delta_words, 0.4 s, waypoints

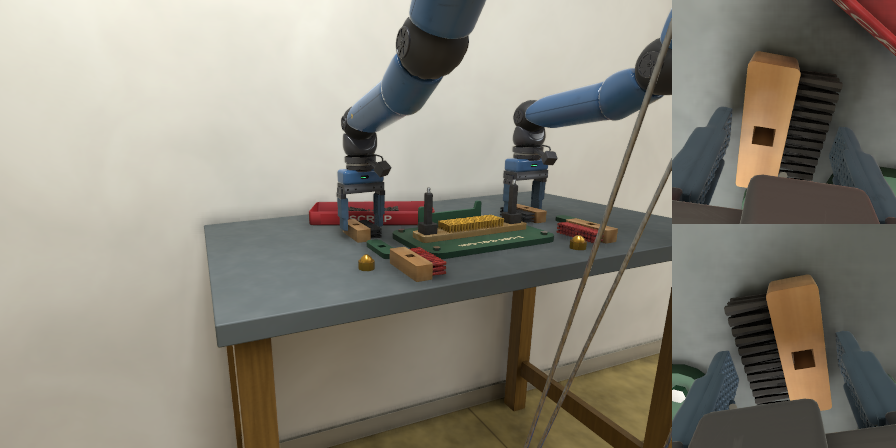R 468 231 1030, 0 100 0, 95 0 32, 75. L 51 232 922, 0 100 0, 95 0 31, 75. Base. Camera 1083, -1 25 97, 100 3 0

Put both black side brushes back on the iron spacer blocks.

R left 1 down 13 tipaway 0 L down 13 away 1 ccw 1 B500500500
